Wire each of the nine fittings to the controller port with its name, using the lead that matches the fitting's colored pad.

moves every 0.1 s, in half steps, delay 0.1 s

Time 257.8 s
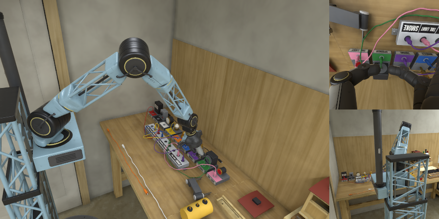C529 R554705502528594517451500587016t500480658i530625657m500518660r470624657e470551447

R410476533506508518500
R399496538511514523500
R397512536514520528500
R401516537516522528500
R408516534516524528500
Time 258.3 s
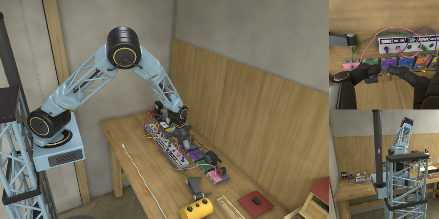C529 R530702510515596522462485591016t500480658i530625657m500518660r470624657e465546444

R415514532516526528500
R420514529516528530500
R424514528516528530500
R428514527516528528500
R431514525516528528500
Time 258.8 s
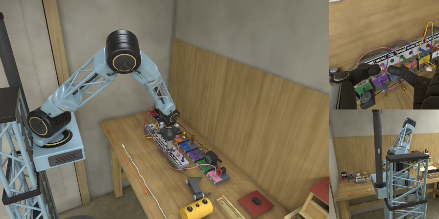C529 R509705518499595533490467594016t500480658i530625657m500518660r470624657e466549436

R433514524514528528500
R433512524514528528500
R433512524515528526500
R435510524513528525500
R435512522512528527500
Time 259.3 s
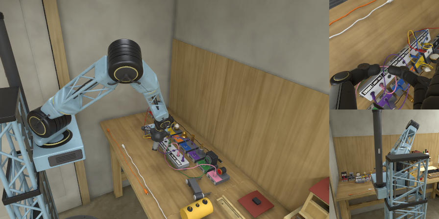C529 R492708524488588545522458588016t500480658i530625657m500518660r470624657e470556428

R435512524512528527500
R432512521512528529500
R431510523510528529500
R431512525510528529500
R428514527510526529500
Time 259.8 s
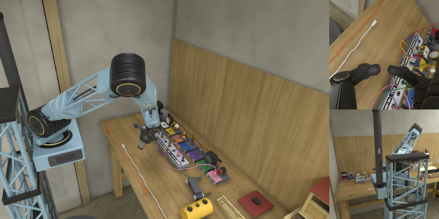C529 R475710530480580557553460575016t500480658i530625657m500518660r470624657e474566419

R426514526510526529500
R424514526507524530500
R418520526507524532500
R416526528507522532500
R422534527507518530500
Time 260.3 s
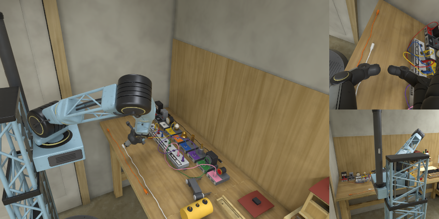C529 R455714538474570567577473558016t500480658i530625657m500518660r470624657e481585411

R431538525504514526500
R451546516503508515500
R473548508
R491534502
hold
